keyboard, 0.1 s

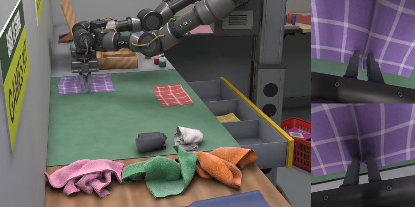R -331 624 2108, 0 100 0, -99 0 -17, 16. L -300 624 1915, 0 100 0, 98 0 17, 17. Base. Camera 1437, 0 34 94, 100 1 0

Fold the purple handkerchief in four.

R> x4 L> x5
